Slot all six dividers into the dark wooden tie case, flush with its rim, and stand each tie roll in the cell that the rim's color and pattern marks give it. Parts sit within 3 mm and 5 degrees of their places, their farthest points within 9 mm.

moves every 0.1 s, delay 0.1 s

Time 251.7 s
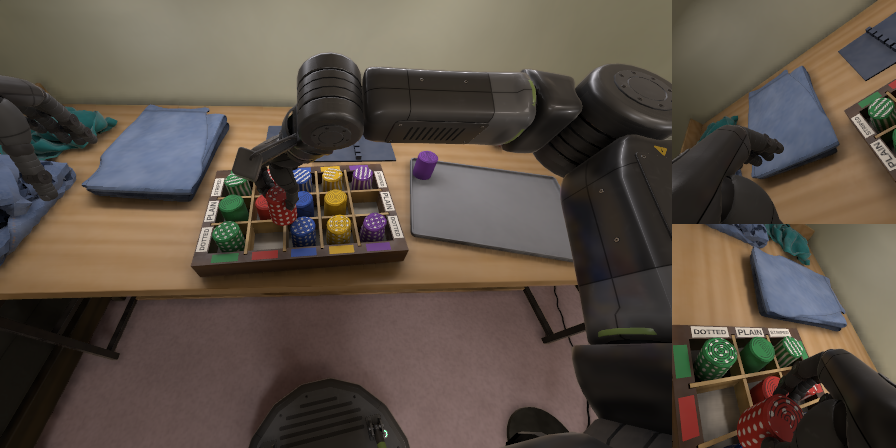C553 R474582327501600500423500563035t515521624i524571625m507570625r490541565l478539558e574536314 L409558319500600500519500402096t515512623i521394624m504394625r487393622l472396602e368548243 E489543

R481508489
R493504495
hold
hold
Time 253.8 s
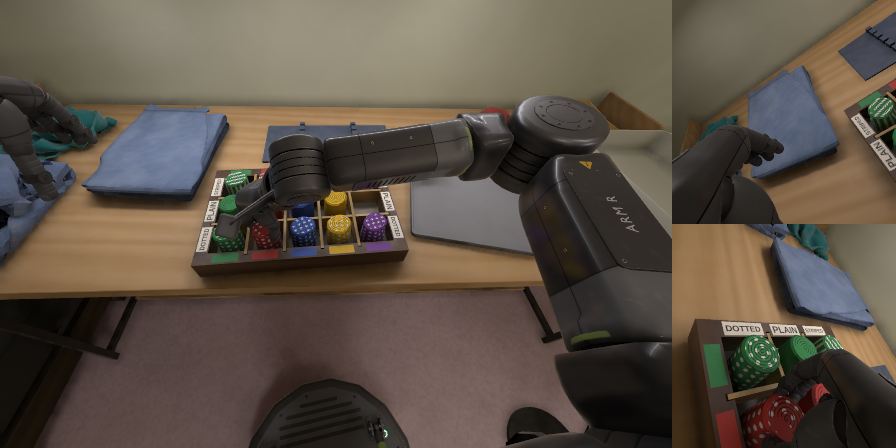C553 R467601323500600500422500563035t515521624i524571625m507570625r490541565l478539558e565546317 L409558319500600499519499402096t515512623i521394624m504394625r487393622l472396602e368548243 E489543

Rt500491500i500512500m500512500r500500501
Rt500492500
hold
Ri500505500
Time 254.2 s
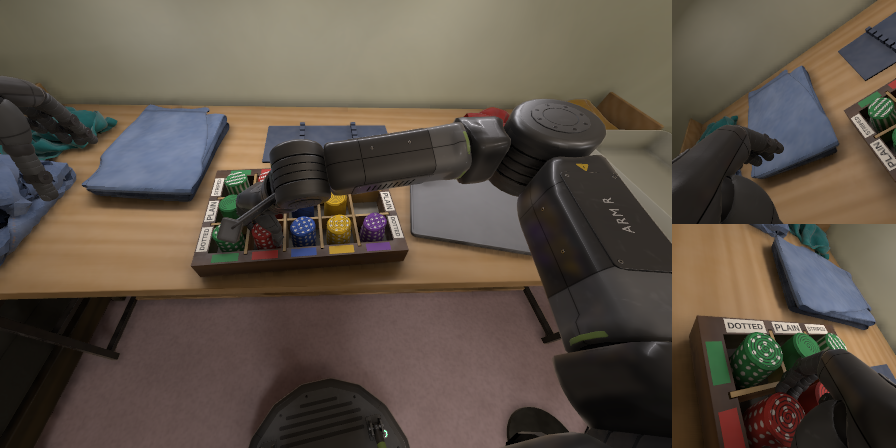C553 R467602323500600500422500563055t515511624i523580625m507582625r490541566l479539559e565547317 L409558319500600500519499402096t515512623i521394624m504394625r487393622l472396602e368548243 E489543

Ri500505500
R500494500i501506500
R500485500i501506500
R504473502
R513463506i500499500
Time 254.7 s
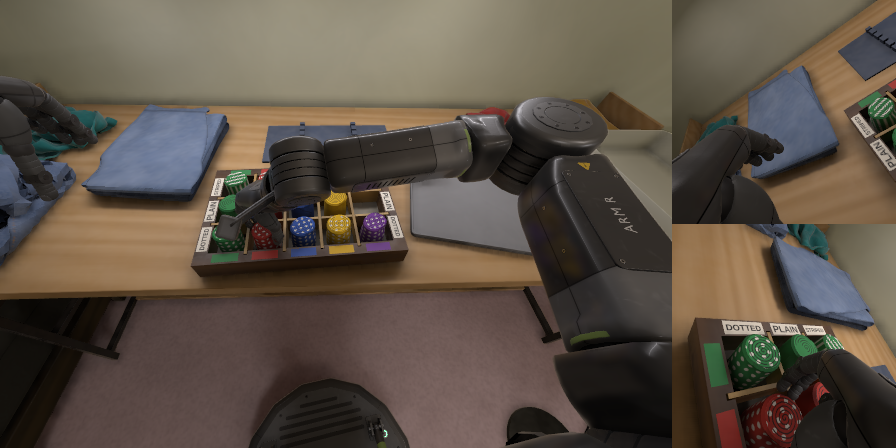C553 R466600323500600500422500563058t515511624i524585625m507583625r490541566l479539559e565546317 L409558319500600499519499402096t515512623i521394624m504394625r487393622l472396602e368548243 E489543

R527466515
R540479524i500497500e538491491
R550493530e546499488
R553499533i500499500e548503485
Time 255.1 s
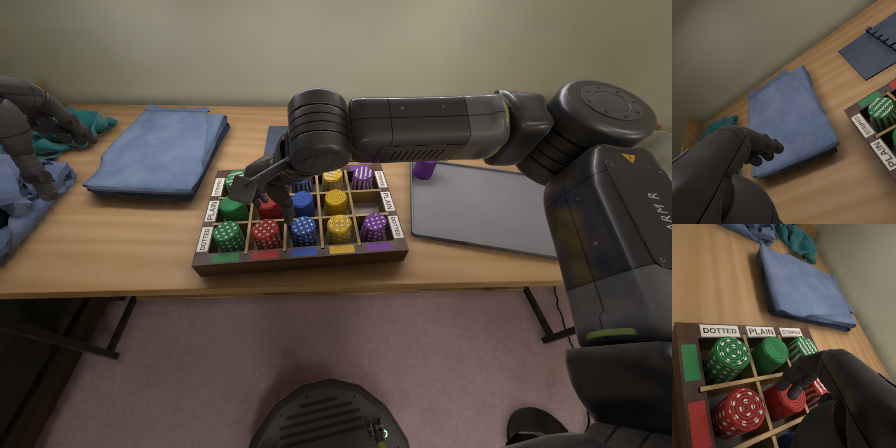C553 R475589328500600500422500563058t515511624i524584625m507583625r490541566l479539559e574541315 L409558319500600500519499402096t515512623i521394624m504394625r487393622l472396602e369548243 E489543

R553499533
R552499532
R553499532
R553499532
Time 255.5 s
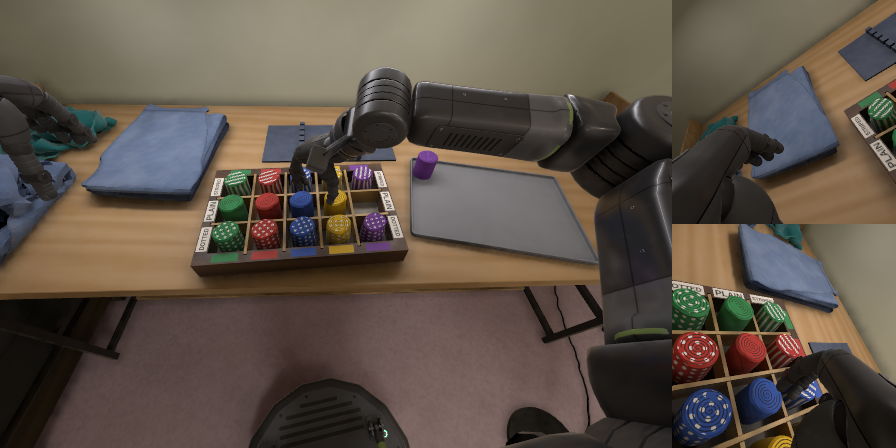C553 R497588342500600500422500563057t515511624i524583625m507583625r490541566l479539559e594543307 L408558319500600500519499402096t515512623i521394624m504394625r487393622l472396602e368548243 E489543

R553499533
R554499533e524504484
R553498532e521502485
R552499532
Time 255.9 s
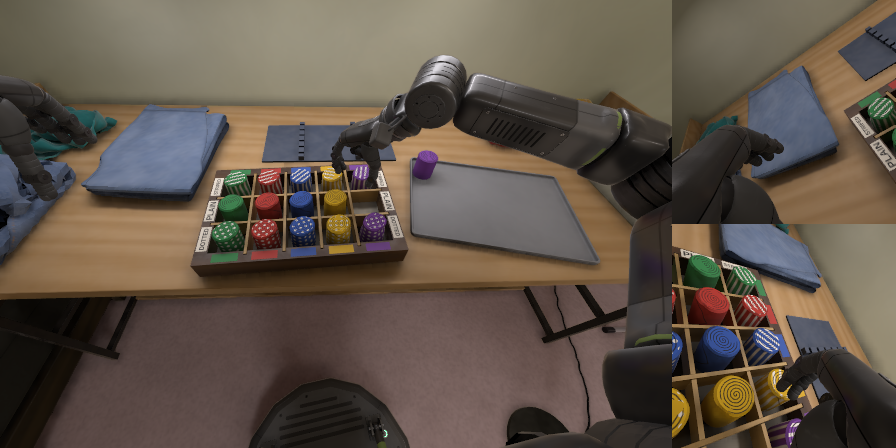C553 R514588353500600500422500563057t515511624i524583625m507583625r490541566l479539559e602545302 L408558319500600499519499402096t515512623i521394624m504394625r487393622l472396602e368548243 E489543

R552498532
R552499532
R553499533
R552499532500500499500e503502497
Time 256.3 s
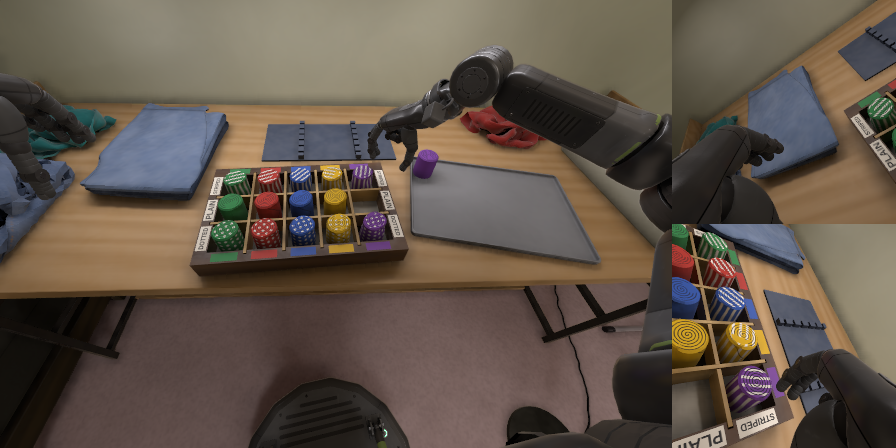C553 R534588365500600500422500563057t515511624i524583625m507583625r490541566l479539559e609547297 L409557319500600499519499402096t515512623i521394624m504394625r487393622l472396602e368547243 E489543

R551501532e499501501
R550505530e497503503
R542510525e496506503
R532511519
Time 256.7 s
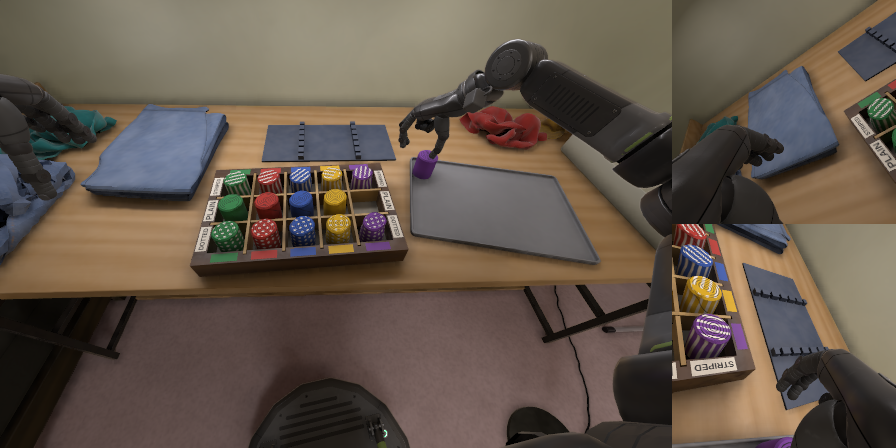C553 R553589378500600500422500563057t515511624i524583625m507583625r490541566l479539559e609548297 L408557319500600500519500402096t515512623i521394624m504394625r487393622l472396602e368548243 E489543

R518509511
hold
hold
hold
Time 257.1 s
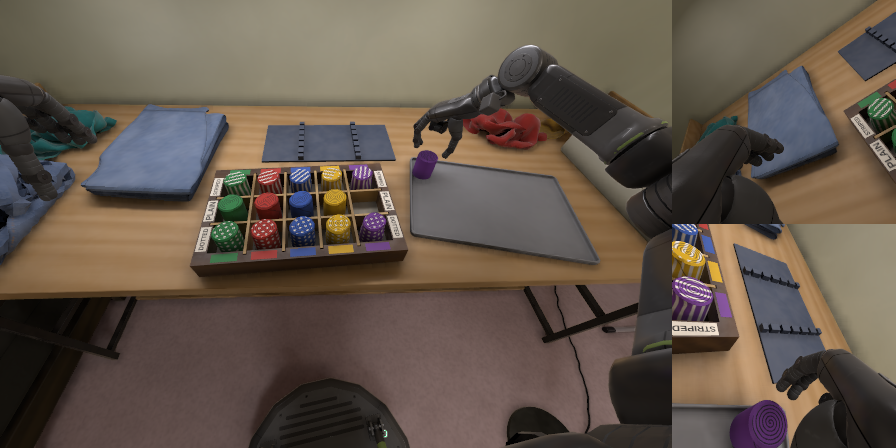C553 R562593383500600500422500563057t515511624i524583625m507583625r490541566l479539559e608550298 L408558319500600499519499402096t515512623i521394624m504394625r487393622l472396602e368548243 E489543

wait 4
R499498499
hold
hold
hold
R500504500
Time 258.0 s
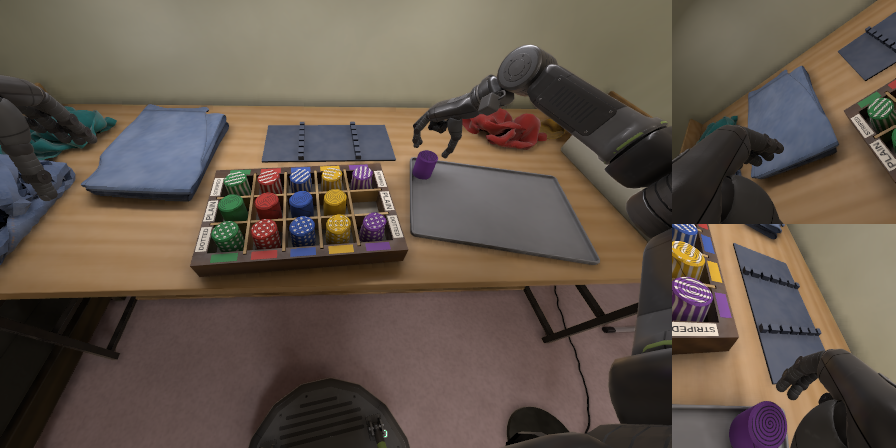C553 R561593384500600500422500563057t515511624i524583625m507583625r490541566l479539559e608550298 L408558319500600499519499402096t515512623i521394624m504394625r487393622l472396602e368548243 E489543

R500510500
R501516501
R501518500
R500517500
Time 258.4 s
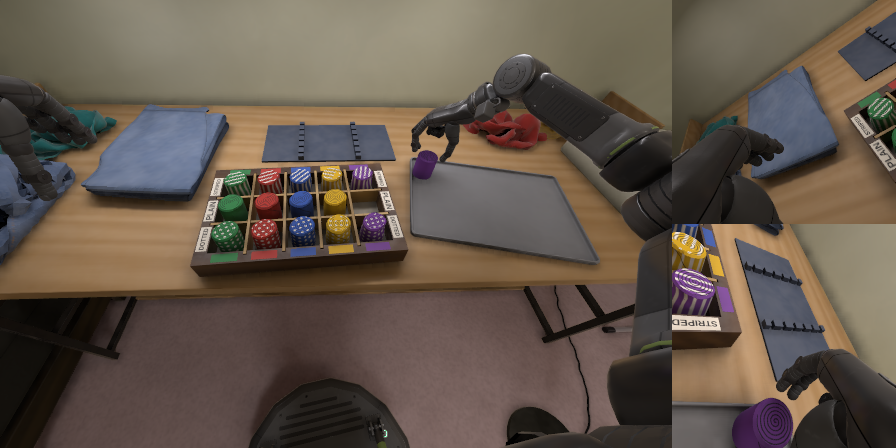C553 R562597384500600500422501563057t515511624i524583625m507583625r490541566l479539559e607551298 L408558319500600499519499402096t515512623i521394624m504394625r487393622l472396602e368548243 E489543

R500514499t500503500i500497500m500497500
R500508499t500509500i500492500m500492500
Rt500503500i500499500m500499500
R500500499t500504500i500499500m500499500r500500498l500500499
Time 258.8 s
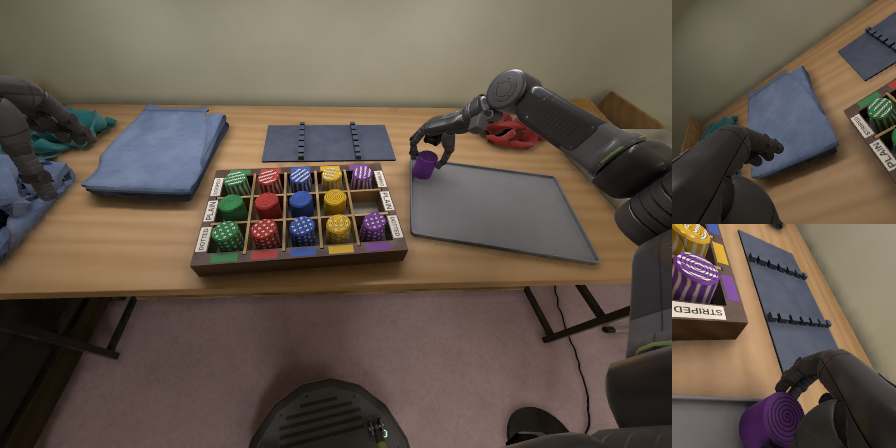C553 R562602384500600500422500563047t515516624i524578625m507578625r490541566l479539559e607554298 L408558319500600499519499402096t515512623i521394624m504394625r487393622l472396602e368548243 E489543

Rt500503500i500496500m500496500r500499500l500500501
Ri500495500
Rt500504500i500495500r500500501l500500501
Rt500501500i500499500m500499500
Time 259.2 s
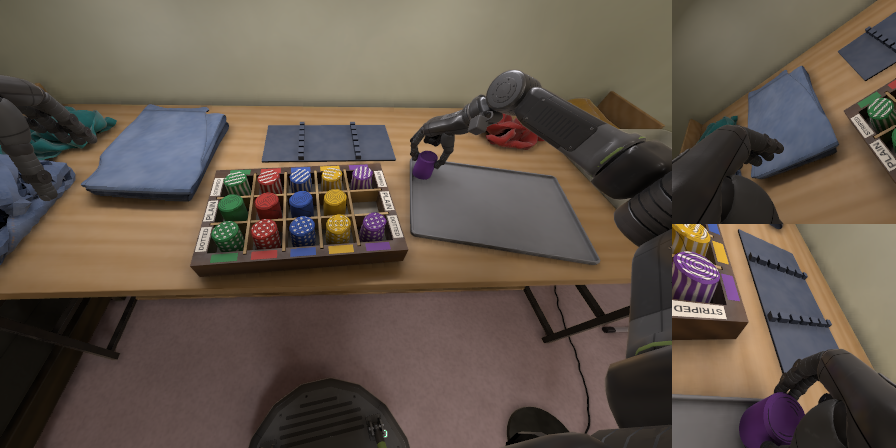C553 R562602384500600500422500563043t515517624i524575625m507575626r490540566l479539560e607554298 L408558319500600499519499402096t515512623i521394624m504394625r487393622l472396602e368548243 E489543

Rt500503500i500498500m500498500r500501499l500500499
Rt500503500r500500497l500500497
Rm500497499
Rt500504499i500498499r500500497
Ri500497499m500497499l500501498
